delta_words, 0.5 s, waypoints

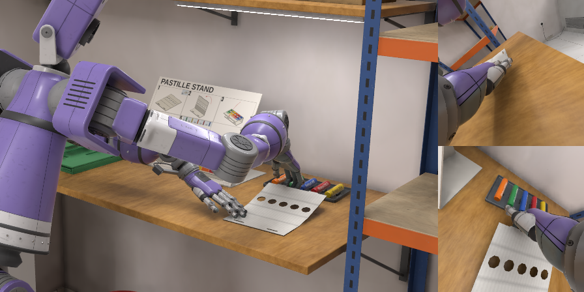R 181 678 1955, -20 96 -17, 68 26 68, 0, tips 64 96 79, 23 76 104, 4 84 111, -13 79 106. L -8 735 1872, 15 98 -10, -82 18 55, 30, tips 56 -104 74, 26 -143 97, 5 -154 101, -18 -144 99. Base. Camera 1561, 1 27 96, 100 -2 0

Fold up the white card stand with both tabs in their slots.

R left 3 down 18 near 10 tipaway 6 ccw 11 tipright 7t499500500i500503500m500500500r500500499 L left 4 down 13 away 4 tipaway 2 ccw 1 tipleft 4 close 15t500500500i500500501m496523519r500504505 B500500500
